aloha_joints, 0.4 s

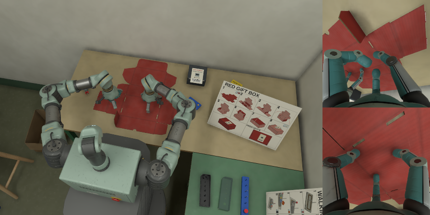R joints 80 15 -96 75 -125 94 92, 550 -54 777, -1 1 -100, -51 86 1, 86, tips 0 -51 147, 44 26 147, -44 26 146. L joints 74 36 -76 105 -137 114 120, 478 147 850, 0 -9 -100, -1 100 -9, 10, tips 0 0 147, 17 -9 109, -17 -10 108. Torso joints 313. Base. Camera -200 -277 2163, 47 10 -88, 21 -98 0
[1.286, 0.633, -1.328, 1.839, -2.390, 1.983, 2.096, 0.07, 0.000, 0.000, 0.147, 0.017, -0.009, 0.109, -0.017, -0.010, 0.108, 1.396, 0.259, -1.682, 1.310, -2.178, 1.640, 1.614, 0.60, 0.000, -0.051, 0.147, 0.044, 0.026, 0.147, -0.044, 0.026, 0.146, 0.313, 0.000, 0.000, 0.000]

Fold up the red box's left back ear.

[1.313, 0.557, -1.360, 1.391, -2.345, 1.871, 1.791, 0.07, 0.000, 0.000, 0.146, 0.016, -0.009, 0.109, -0.017, -0.010, 0.109, 1.375, 0.253, -1.691, 1.305, -2.196, 1.619, 1.630, 0.61, 0.000, -0.050, 0.147, 0.039, 0.027, 0.147, -0.050, 0.029, 0.147, 0.313, 0.000, 0.000, 0.000]
